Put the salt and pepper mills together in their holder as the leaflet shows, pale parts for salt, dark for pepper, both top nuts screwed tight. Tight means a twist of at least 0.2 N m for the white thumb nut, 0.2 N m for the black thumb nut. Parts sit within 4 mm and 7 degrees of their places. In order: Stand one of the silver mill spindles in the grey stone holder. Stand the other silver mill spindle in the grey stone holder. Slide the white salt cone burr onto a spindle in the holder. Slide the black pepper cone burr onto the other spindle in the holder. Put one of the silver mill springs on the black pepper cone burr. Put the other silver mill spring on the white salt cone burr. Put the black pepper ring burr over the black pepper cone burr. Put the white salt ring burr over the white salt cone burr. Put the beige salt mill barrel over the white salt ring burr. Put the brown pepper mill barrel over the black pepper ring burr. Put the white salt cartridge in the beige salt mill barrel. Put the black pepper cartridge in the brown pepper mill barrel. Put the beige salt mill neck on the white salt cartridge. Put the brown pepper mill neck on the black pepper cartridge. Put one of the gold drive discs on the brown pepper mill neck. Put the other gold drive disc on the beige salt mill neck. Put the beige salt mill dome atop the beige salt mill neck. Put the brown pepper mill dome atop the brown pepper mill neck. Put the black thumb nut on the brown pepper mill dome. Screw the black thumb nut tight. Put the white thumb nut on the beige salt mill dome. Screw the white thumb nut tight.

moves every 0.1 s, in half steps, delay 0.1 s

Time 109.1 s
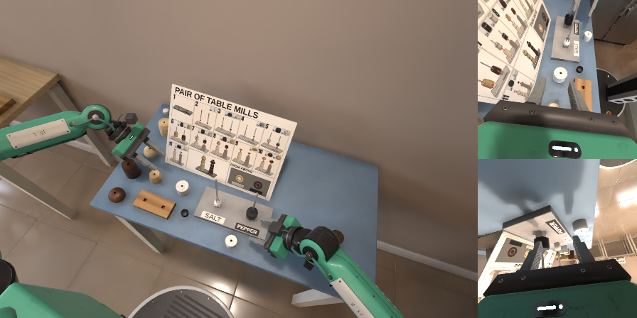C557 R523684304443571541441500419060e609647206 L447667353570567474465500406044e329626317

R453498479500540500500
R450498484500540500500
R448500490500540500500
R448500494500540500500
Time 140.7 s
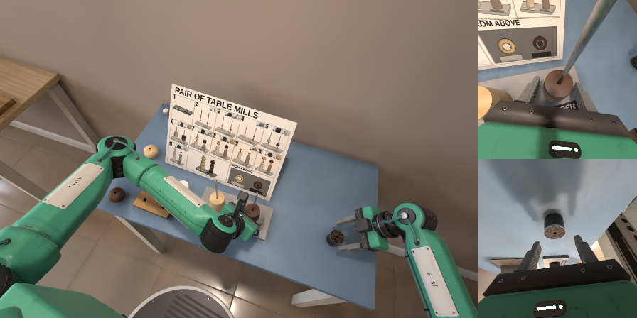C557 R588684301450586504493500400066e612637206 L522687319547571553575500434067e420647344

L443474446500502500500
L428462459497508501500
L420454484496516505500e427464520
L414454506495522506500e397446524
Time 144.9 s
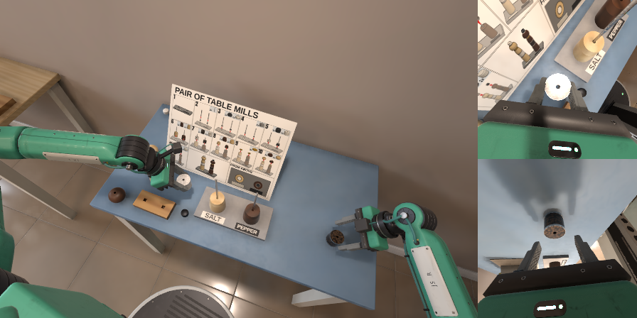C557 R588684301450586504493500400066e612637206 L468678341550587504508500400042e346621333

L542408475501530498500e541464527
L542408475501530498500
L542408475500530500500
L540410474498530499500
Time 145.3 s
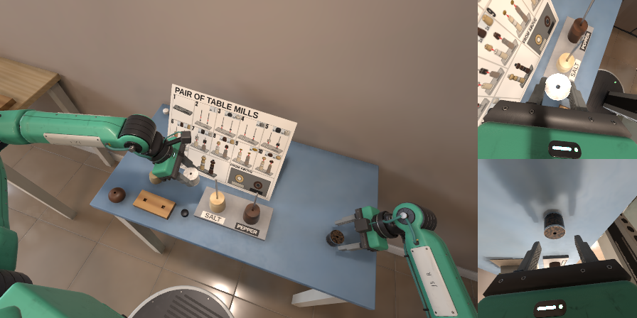C557 R588684301450586504493500400066e612637206 L477658336549587493486500401042e354614338

L537418477498528499500
L527438484501522498500
L516460488501514498500
L506480492
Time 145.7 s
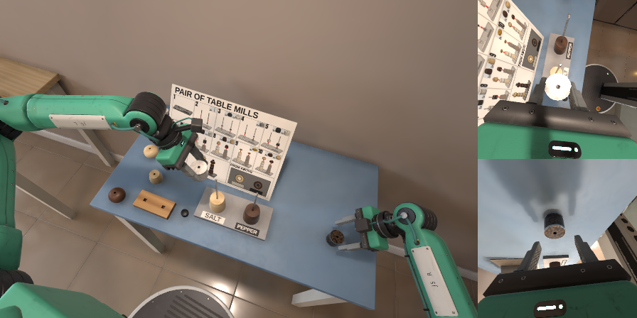C557 R588684301450586504493500400066e612637206 L484643332547587484468500405042e364608343

hold
L498498499
hold
L500500500
L511500496
L524500491e528494510
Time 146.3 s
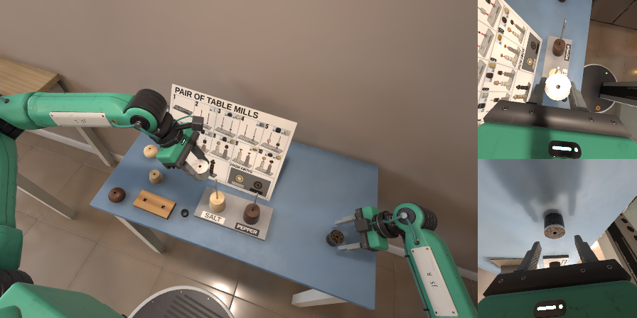C557 R588684301450586504493500400066e612637206 L484642331548586484467500405042e365608343

L540500485e548488515
L548502482
L537508486
L518514493
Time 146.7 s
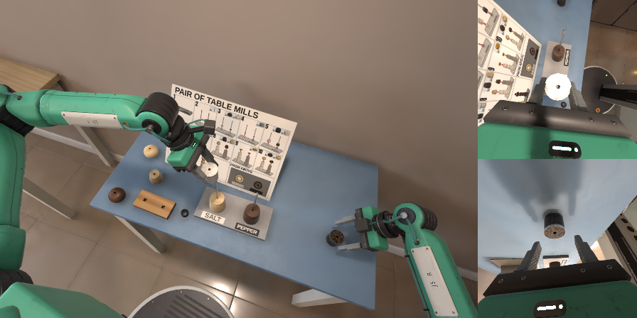C557 R588684301450586504493500400066e612637206 L492643329547587484467500406042e373606346

L503514497
L497512497
L496506498
L498502499
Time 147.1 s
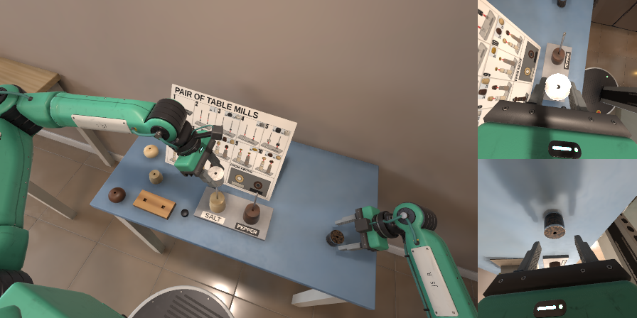C557 R588684301450586504493500400066e612637206 L494646328548586484467500405042e375607347

hold
hold
L496512498
L496528498
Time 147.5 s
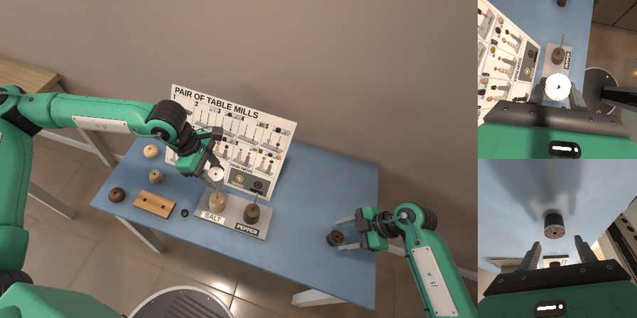C557 R588684301450586504493500400066e612637206 L495647328548586484467500405042e375607347

L498552499
L498570499
L499582497
L496582498e500532500
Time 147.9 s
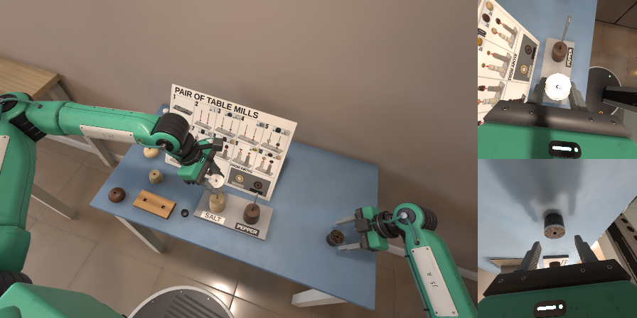C557 R588684301450586504493500400066e612637206 L495661328548586484467500405042e375615347

L496574498
L496560498
L499544497
L498528499
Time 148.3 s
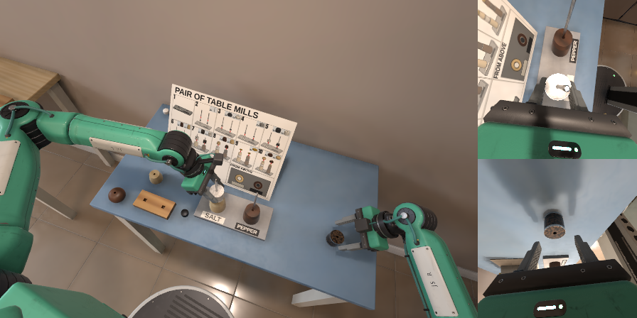C557 R588684301450586504493500400066e612637206 L494674328547586484467500406042e375619347

L498510499
hold
hold
L498502499499500502500
hold
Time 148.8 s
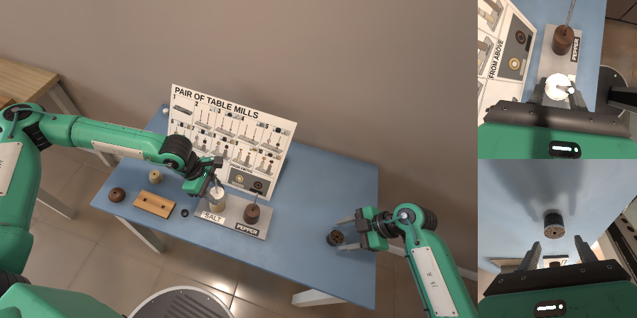C557 R588684301450586504493500400066e612637206 L494676328548586484467500406042e375621347

hold
L498498499500500500500
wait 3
L498498499500500500516
L496498500
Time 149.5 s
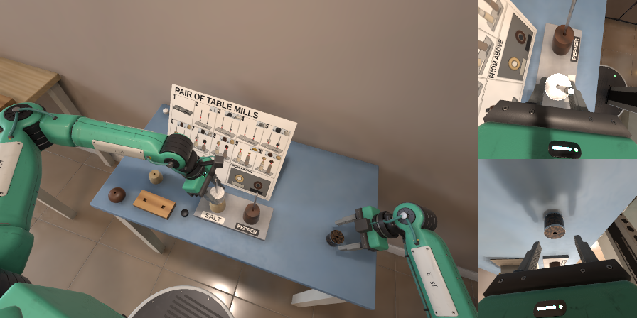C557 R588684301450586504493500400066e612637206 L495676328547586483467500406042e375621347

L483496503
L464492508
L436486520500504500500
L414486530500510500510
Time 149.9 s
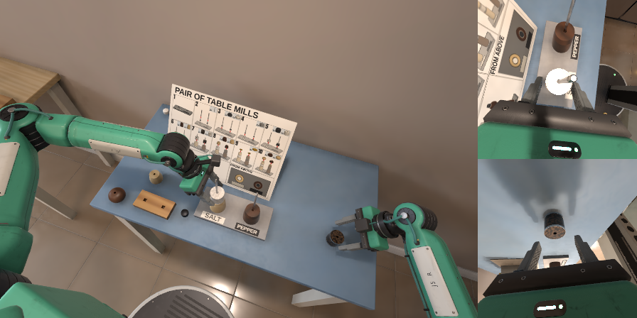C557 R588684301450586504493500400066e612637206 L491675329547587483467500405058e371620346

L402500537500522500500
L401516541500532500500
L402524544500538500500e440504467
R500502500 L402526544502540501500
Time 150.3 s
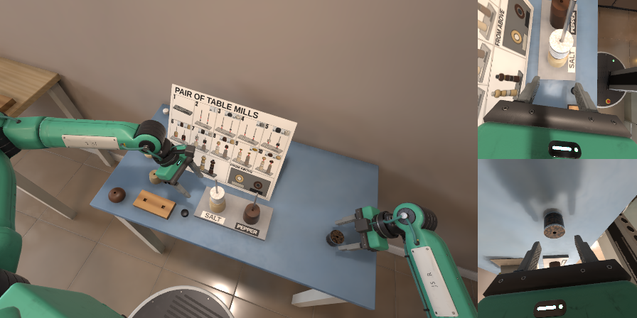C557 R588683301450586504493500400066e612637206 L473675337545586477454500411068e355621338

R498510499 L402528544502540501500
R498522499 L400528543500540500500
R498538499 L402526544500540500500
R500546500 L407524542500538500500
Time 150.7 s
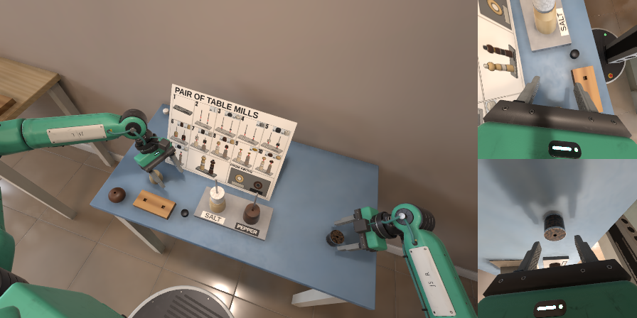C557 R588686301450587504493500400066e612638206 L452681346537586465431500427068e344622332

R500542500 L429518532502530501500
R501528498 L453510521502520501500
R499514497 L476504509
hold
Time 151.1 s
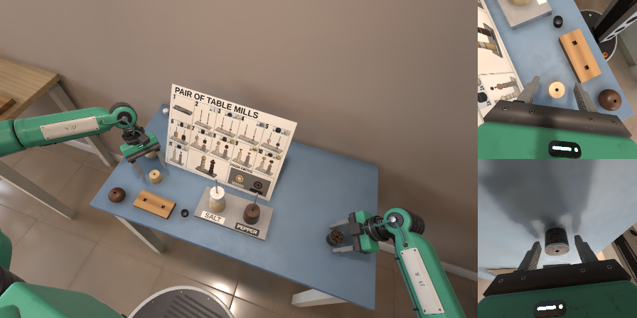C557 R588694301450586504493500400066e611641207 L437685353529586459417500444068e341623329

hold
R501498498500500500462
hold
hold
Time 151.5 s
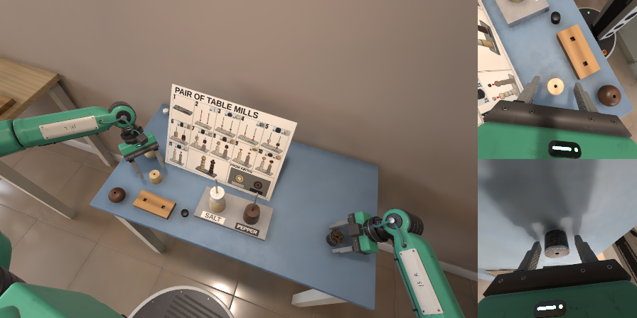C557 R588695301450586504493500400063e611641206 L436685354528587459417500445068e340623329

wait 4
R498498499
R498496499
R498496499
hold
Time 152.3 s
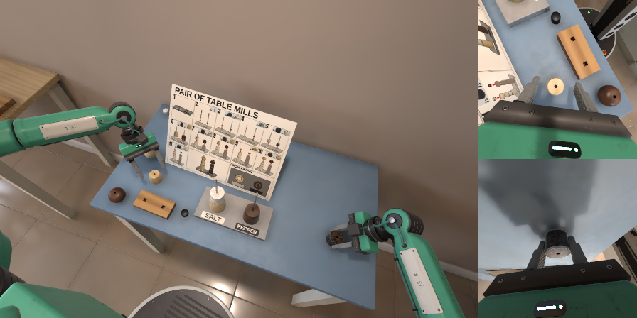C557 R588695301450586504493500400043e611641207 L436685354528587459417500445068e340623329

R498498499
hold
R498496499
R499480497
R494460499
R473438506
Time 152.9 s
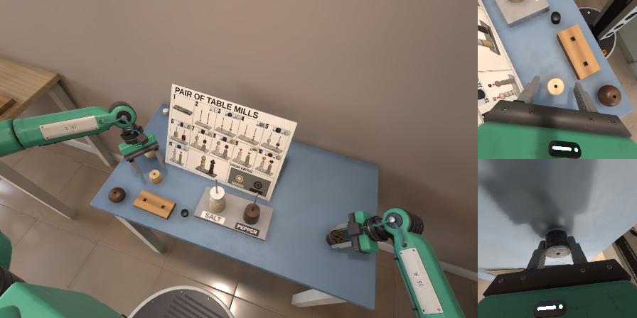C557 R588694301450586504493500400043e611641207 L436685354528587459417500445068e340623329

R447424511
R425420515
R413424518
R408426520
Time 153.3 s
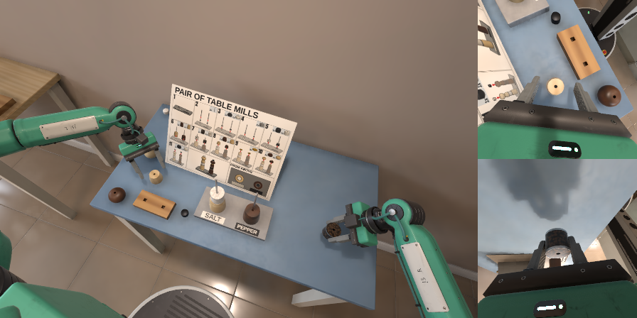C557 R578680304450587504492500400043e611637209 L436685354528587459417500445068e340623329

R408426520
R409426518e493478554
R409426518 Le505494504
R410426519
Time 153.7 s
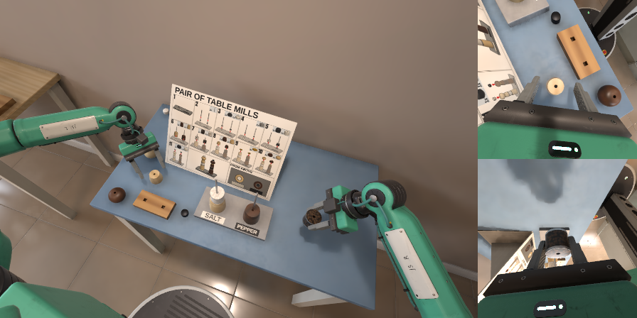C557 R559665308450587504493500400043e610634218 L436685354528587459417500445068e340623329

R410426519
R411428517500498500500
R416432517
R435446513500500500500
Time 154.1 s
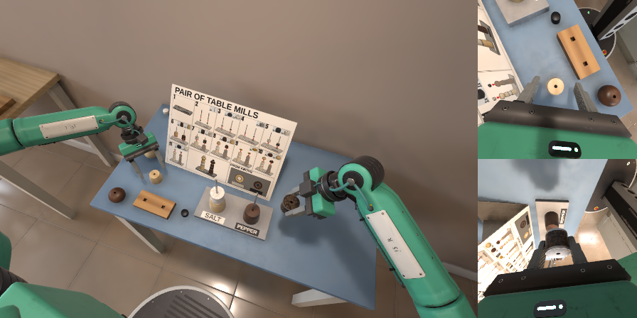C557 R540650312450587504493500400043e607629231 L436685354528587459417500445068e340622329

R457464507
R479482502
hold
hold
